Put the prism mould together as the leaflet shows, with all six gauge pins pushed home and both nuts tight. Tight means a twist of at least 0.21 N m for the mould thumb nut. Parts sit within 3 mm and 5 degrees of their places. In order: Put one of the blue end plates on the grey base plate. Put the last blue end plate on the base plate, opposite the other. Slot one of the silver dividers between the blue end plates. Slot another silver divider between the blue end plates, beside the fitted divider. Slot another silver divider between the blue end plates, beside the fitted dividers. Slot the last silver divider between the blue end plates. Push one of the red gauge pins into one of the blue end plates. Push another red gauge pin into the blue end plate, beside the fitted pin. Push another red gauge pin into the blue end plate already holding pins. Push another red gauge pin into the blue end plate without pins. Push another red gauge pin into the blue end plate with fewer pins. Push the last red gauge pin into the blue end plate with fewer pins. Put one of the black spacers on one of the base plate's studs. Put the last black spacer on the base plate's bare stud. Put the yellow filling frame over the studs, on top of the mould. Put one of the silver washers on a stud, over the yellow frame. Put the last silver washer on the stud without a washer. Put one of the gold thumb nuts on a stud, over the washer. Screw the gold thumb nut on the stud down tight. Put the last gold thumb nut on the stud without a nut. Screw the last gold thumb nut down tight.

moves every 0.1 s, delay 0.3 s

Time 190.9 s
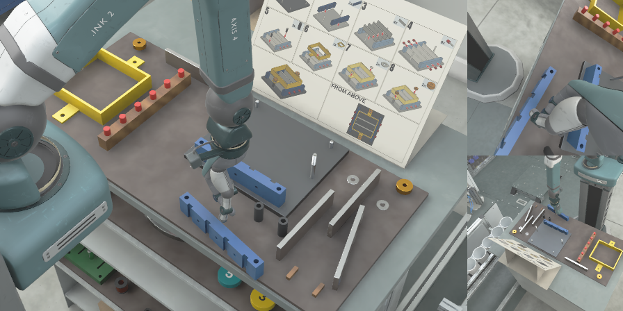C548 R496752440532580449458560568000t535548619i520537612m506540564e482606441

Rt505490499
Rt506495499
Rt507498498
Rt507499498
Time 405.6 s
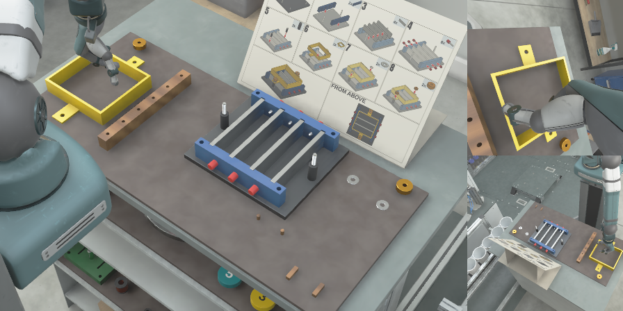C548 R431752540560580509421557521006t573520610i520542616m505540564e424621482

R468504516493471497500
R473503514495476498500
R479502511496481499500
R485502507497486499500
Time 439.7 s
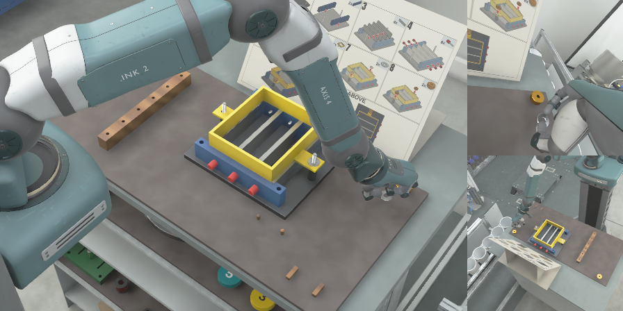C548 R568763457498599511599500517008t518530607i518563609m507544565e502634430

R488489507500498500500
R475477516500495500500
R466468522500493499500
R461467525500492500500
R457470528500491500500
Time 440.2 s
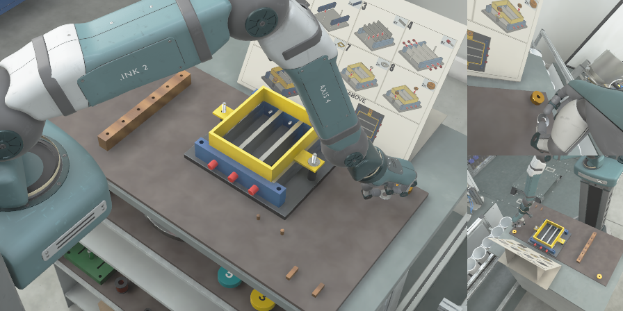C548 R566762458498599511598500518008t518530607i518563609m507544565e501632431

R454474531500490500500
R451478533499489500500
R450482533499488501500t500502499m500501499
R450485533499488501500
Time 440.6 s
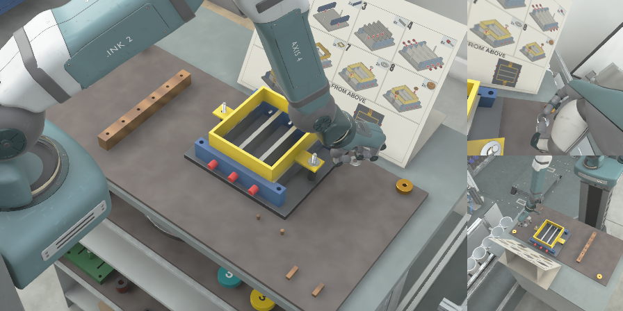C548 R550748468498599510596499529008t518530607i518563609m507544565e492617436

R449487534500487500500
R448490535500487500500
R448494535500487500500
R448500535500486500500
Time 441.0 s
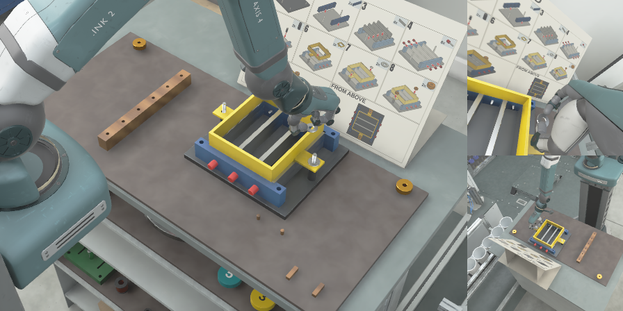C548 R530740481497600509590499544009t518530607i518562608m507544564e481607443

R449506534500486500500
R454511530500488500500
R462514526500490500500
R473516518500493500500
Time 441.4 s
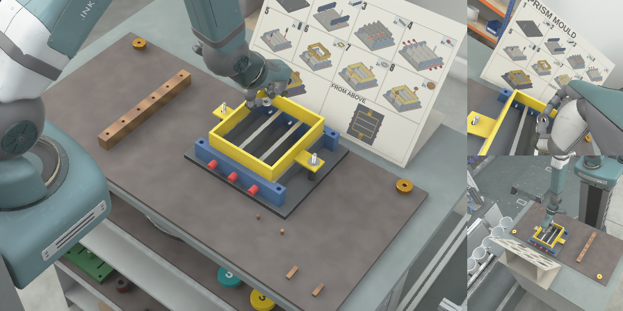C548 R510737495496600508579498561009t518530607i518562608m507545564e471603450

R484516511500496500500
R492510505
hold
hold
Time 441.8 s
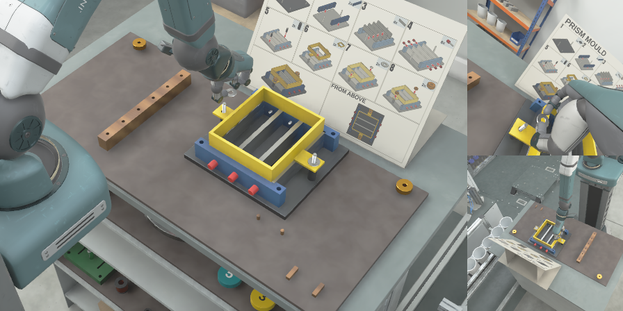C548 R494743505495600507569498572009t518530607i518562608m507545564e465607459

R500500501500500500500
R500500501
hold
Rt499503498
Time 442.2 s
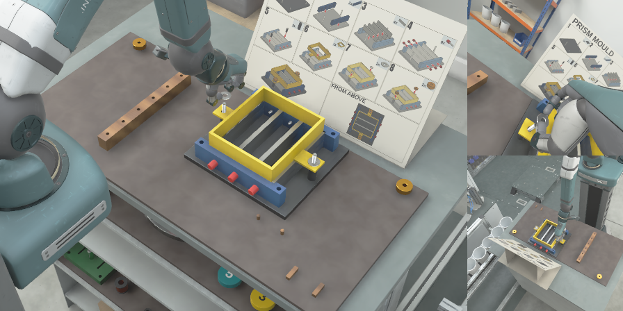C548 R492746507495600507568498573009t518530607i518562608m507545564e465609461

R500502500
R501507500
R501511500499500501500
R501511500
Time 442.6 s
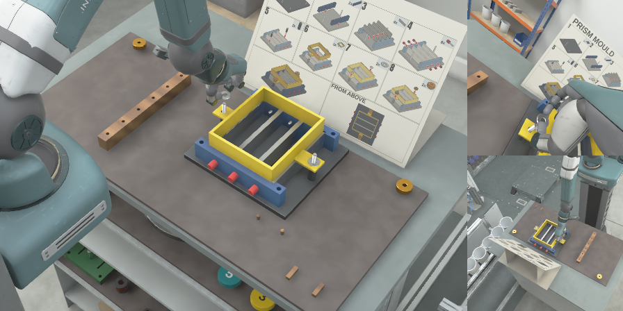C548 R492746507495600507568498574009t518530607i518562608m507545564e465609461

R501508500
R501505499500501500500
R502503500
hold
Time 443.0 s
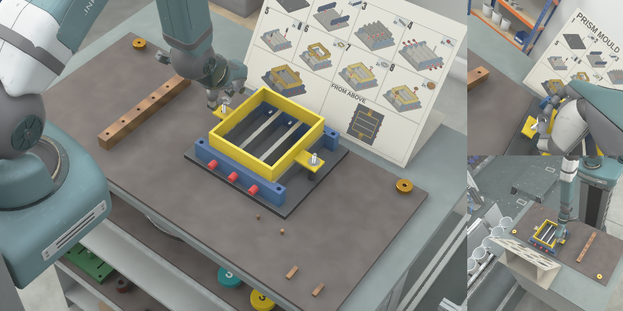C548 R493750507494600506568500573009t518530607i518562608m507545564e466612463

hold
R499501500
R498502500t499503499i501494497
R498502499500500500500
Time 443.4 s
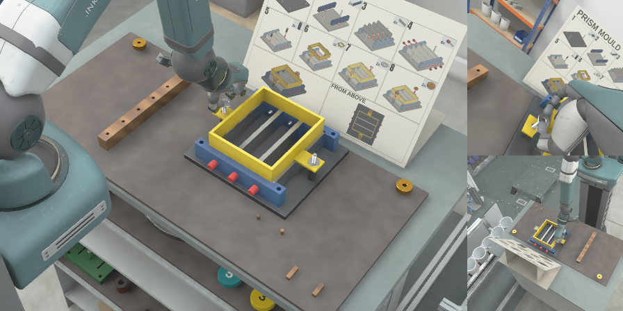C548 R493751507494600506568500573009t518530607i518562608m507545564e467613463

R498502499
hold
R500503500
R501503500
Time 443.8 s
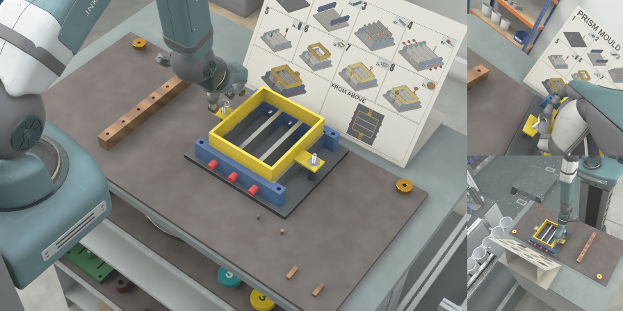C548 R493751507494600507568499573008t517530606i518562608m507545564e467613464

R502503500
R501504500
hold
R500505500
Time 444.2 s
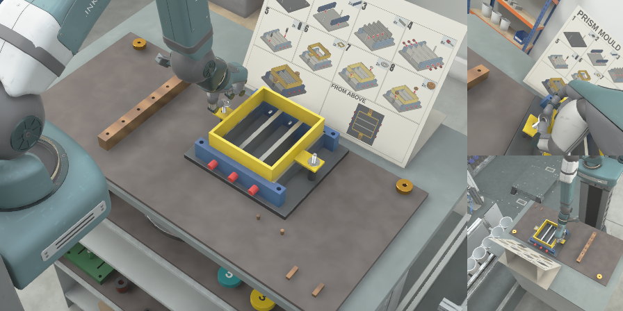C548 R493751507494600506568499573008t517530606i518562608m507545564e467613464

hold
hold
R500502500
R500498500
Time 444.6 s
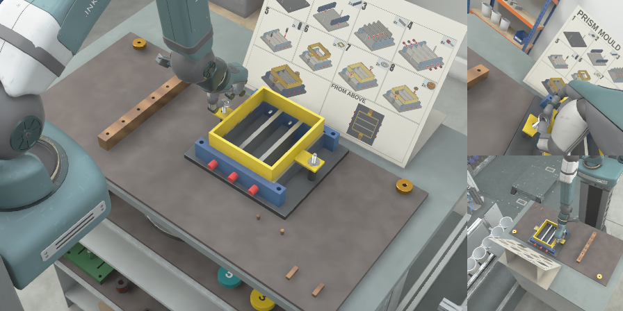C548 R493751507494600507568499573008t518530606i518562608m507545564e467613464

R500495500
R500492500
R500490500
R500492500
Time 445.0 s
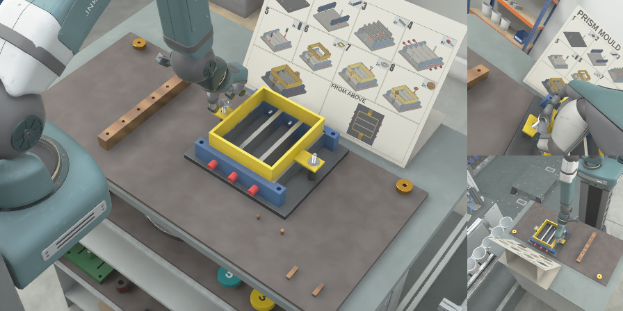C548 R493750507494600506568500573009t517530607i518562608m507545564e467613463

R500495500
hold
hold
hold
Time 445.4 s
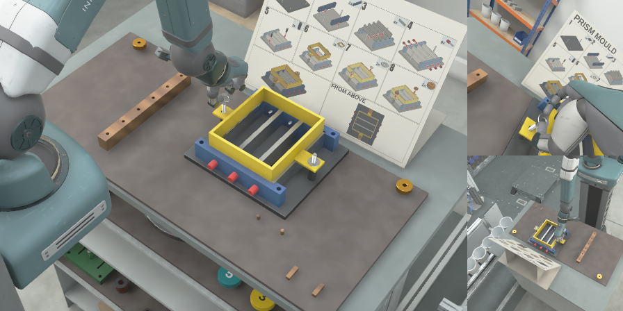C548 R493747507494600506568500573009t517530607i518562608m507545564e466610462

R499503500499494496500
R498505500497489492500
R498506500496487491500
R498505500497487491500
R497505500497487491500
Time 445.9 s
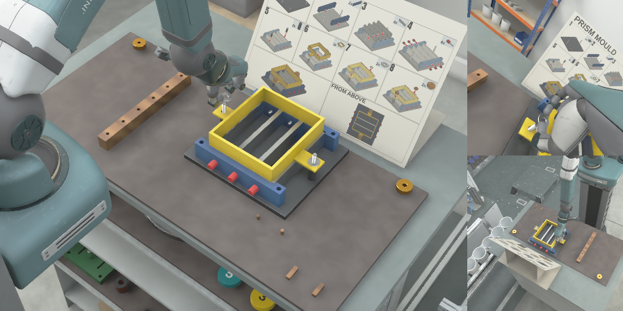C548 R493747507494600506568499574009t517530607i518562608m507545564e466610462

R497505500497489492500
R499505500498494495500
R501503500
R502502501500500500500
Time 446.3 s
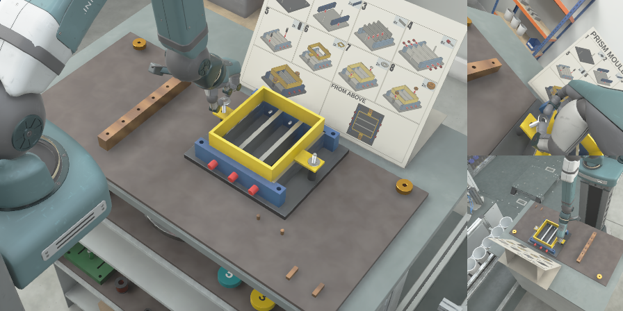C548 R492749507509600501550495586009t517530607i518562608m507545564e465612464

hold
R500502500
R499502500
R498502499
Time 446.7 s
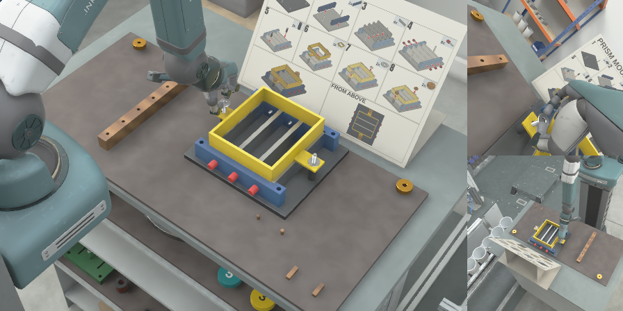C548 R492751507513599499545495589009t517530607i518562608m507545564e466613465

hold
R499500499
R500501500
R501501500
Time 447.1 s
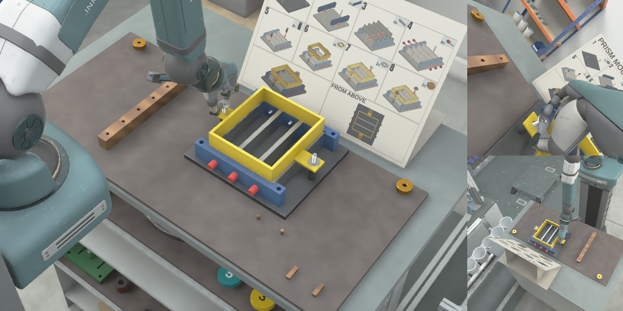C548 R492751507513599500545495589009t517530607i518562608m507545564e466614465

R502501500
hold
R501501500
R500501500
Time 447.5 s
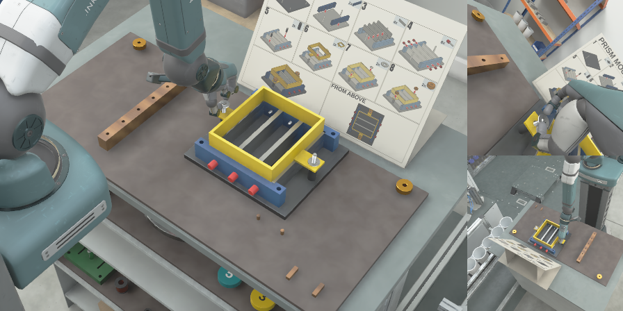C548 R492752507513599499545495589009t517530607i518562608m507545564e466614465

R499502500
hold
R500500500
hold
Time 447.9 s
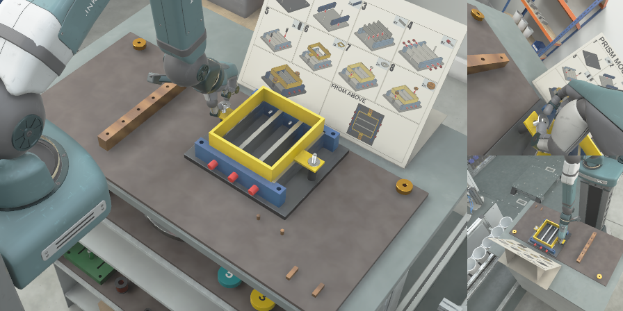C548 R492752507513599499545495589009t517530607i518562608m507545564e466614465

hold
R500505500
R500509500
R500510500
R500509500
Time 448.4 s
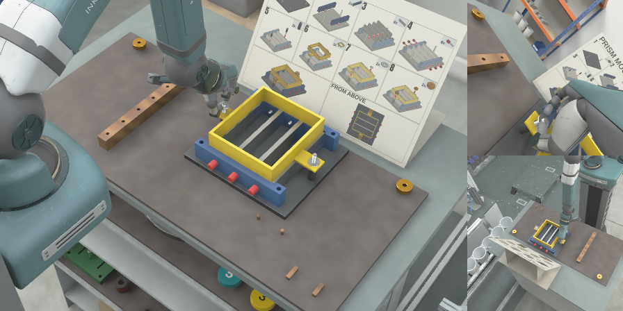C548 R492752507513599500545495589009t517530607i518562608m507545564e466615465

R500506500
hold
hold
R500500500
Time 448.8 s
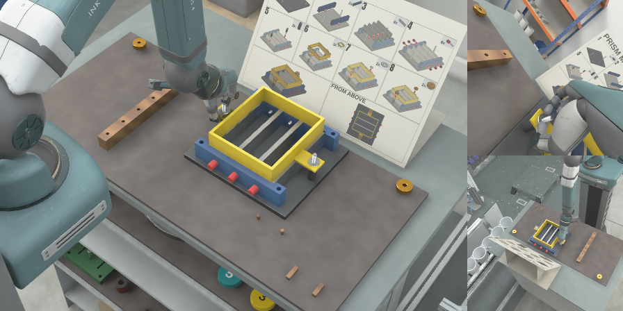C548 R492756507513599500545495589009t517530607i518562608m507545564e467618467

hold
hold
hold
Rt500502499i501496499
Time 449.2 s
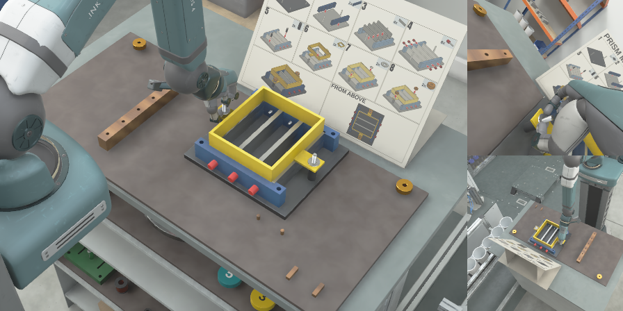C548 R492756507513599500545495589009t517530607i518562608m507545564e467618467

R500502499t500501500i500499500
Rt500498500i500502500
Rt499495502i499504500
Rt499492500i499509499m500500502
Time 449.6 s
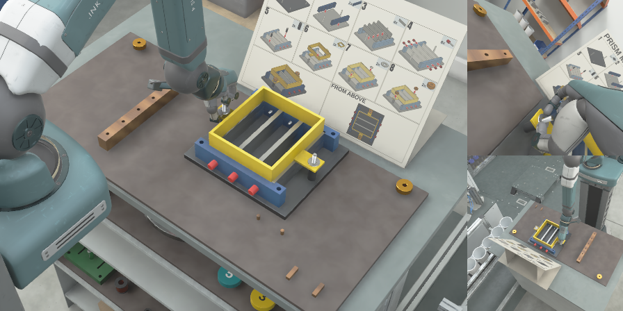C548 R492756507513599500545495589009t517530607i518562608m507545564e467618467

Rt499491501i498509500m500499505
Rt500491500i499505499m500499507
Ri500501500m500500506
Rt500497500i500499500m500500503
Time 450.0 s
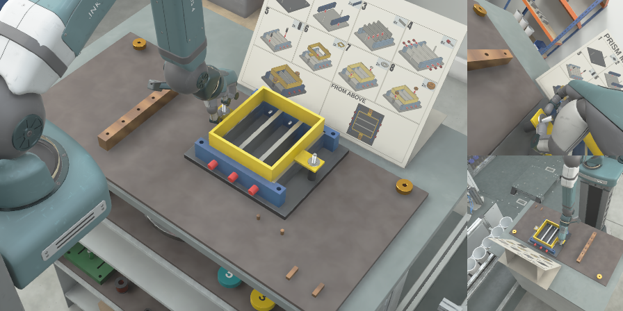C548 R492756507513599500545495589014t517527607i517567608m507545565e467618467

Rt500503500m500500503
R501497500t500504500m499500504
R500484500m499500505
R500474500m500500505
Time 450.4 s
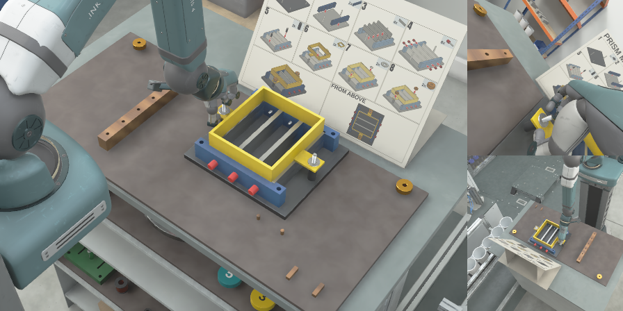C548 R492756506513599500545495589024t517519607i517571608m507543570e467618467

R500473500m500500501
R501480500
R501490500
hold
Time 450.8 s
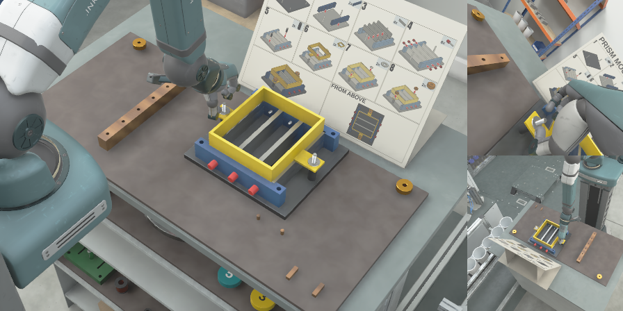C548 R492750507513599500545495589020t517523607i517571608m506543575e465613465

hold
hold
Rt501499502i500502504
Rt501492511i498511513
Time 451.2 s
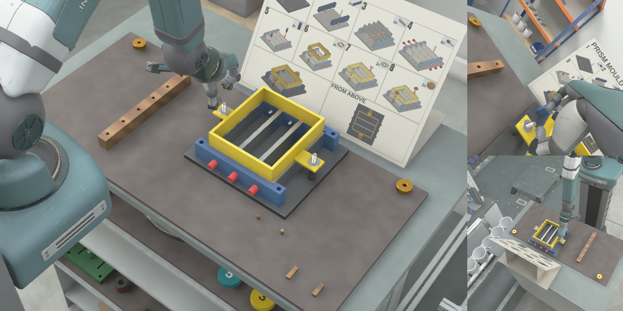C548 R492745506513599499545495589019t516523607i517571608m506543575e464608462

Rt501479517i498525516
Rt501470513i499526510
Rt501474505i501520502
Rt498486500i501510499
Rt497495499
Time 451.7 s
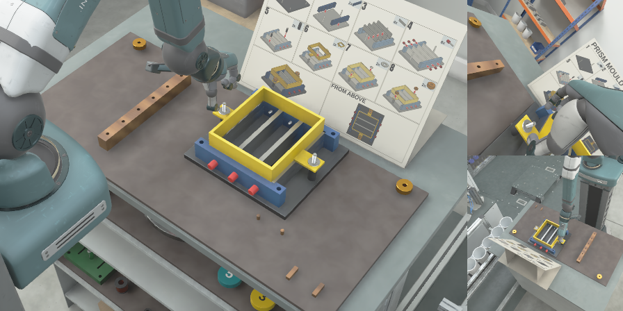C548 R492745507513599499545495589036t518514618i515585622m506543575e464608462

hold
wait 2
R490502513500497501500t500502500i500496501
R480505526500494501500t500511501i500482502
R472507537500493502500t500515501
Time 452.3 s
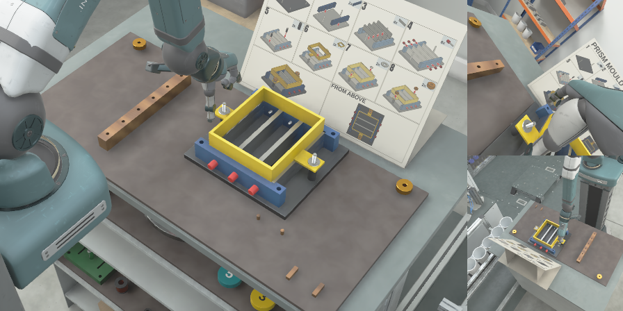C548 R492745507513599499545495589072t515488623i515606624m506543575e464608462

R466508544500492503500t500514500i500487500
R463508548501491503500t500512500i500489500
R461508549501491503500t500514500i500490500
R460508550500492503500t500506500i500496500m500500499
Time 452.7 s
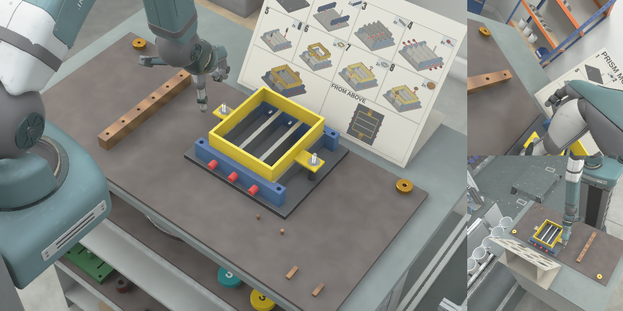C548 R485747516511599500539496592054t516498624i515590626m506543575e460611467

R460508550500493503500t500504500i500497500
R460509550500493503500t500503500i500498500
R461509549500494503500
R462508547500495503500t500503500i500496500
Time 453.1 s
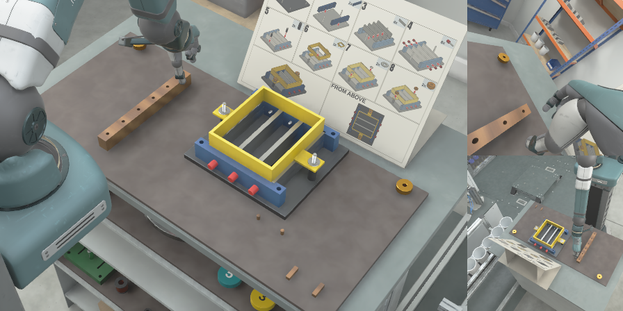C548 R470751537507600501527497596033t515513624i515579626m506543574e450617475

R465507543500495502500t500499500i500499500m500500501
R470506537500496502500t500501500
R475505532500497502500
R480504525t500501500
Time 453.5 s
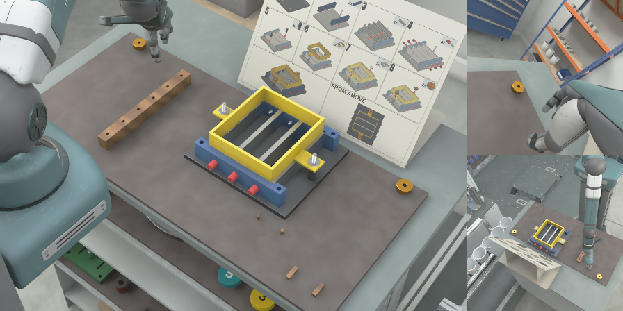C548 R454754558503600500519499598029t515516624i515577626m506543574e441627483

R485503518501498501500
R491502509
R497500503
hold
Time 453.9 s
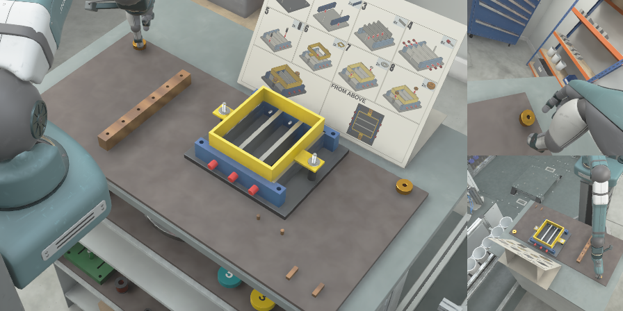C548 R444757572500600500514500599029t515516624i515577626m506543575e436636487

hold
R500510499
R501519498
R501521498
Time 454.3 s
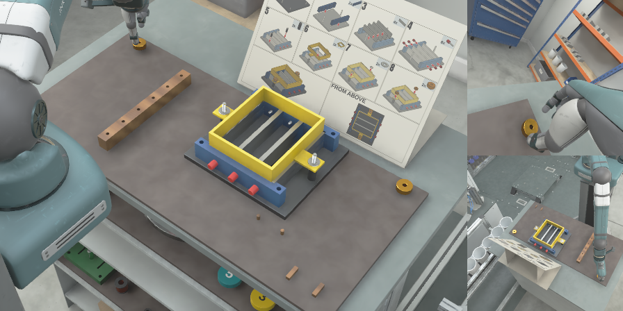C548 R442757574500600500513500599029t515516624i515577626m506543575e434638487

R501515500
R500508500
R500503500
hold
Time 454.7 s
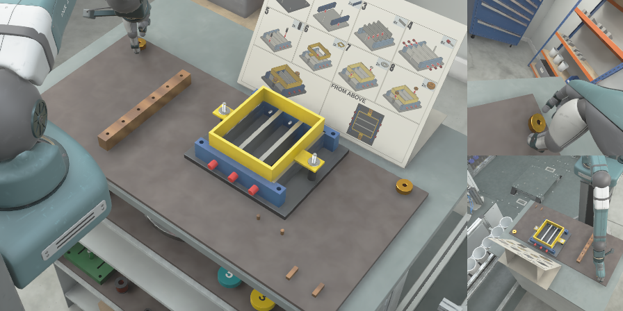C548 R442764574500600500513500599029t515516624i515577626m506543575e435643488

hold
Rt500505500i500495500
hold
Ri500495500
Rt500504500i500495500
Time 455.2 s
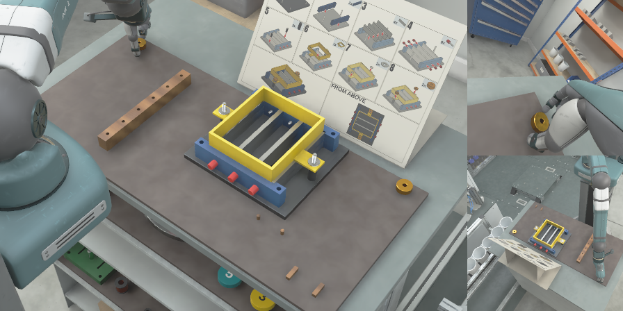C548 R442766574500600500513500599029t515517624i515577626m506543575e435645489

Rt500504500i500495500
Rt500504500i500494500
Rt500504500i500494500
Rt499500500i500494500
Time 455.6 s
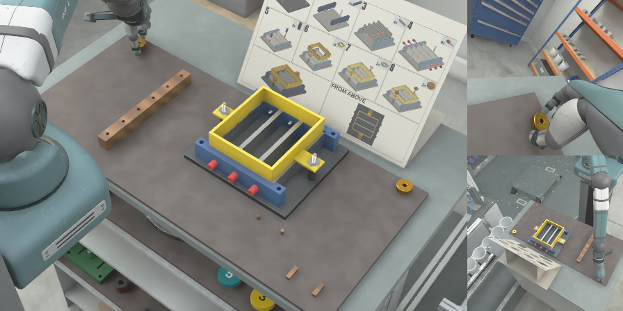C548 R442765574500600500513500599021t516522624i516571626m506543575e435645489

Rt500503499i500496499
Rt500508498i500492497m500500497
Rt501514497i501489496
Rt501514497i502488496m500500497
Rt501514497m500500497
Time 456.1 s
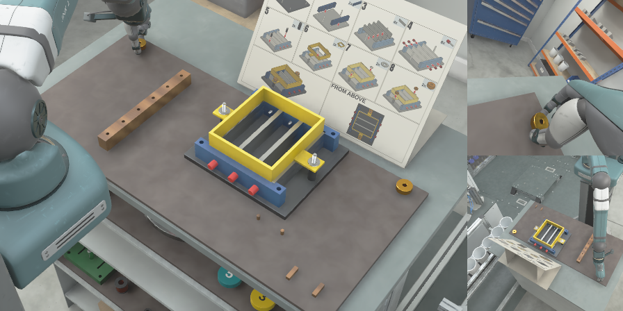C548 R442765574500600500513500599016t515523625i515565626m506543575e435645489

Rm500500497
Rm500500497
Rm500500497
hold
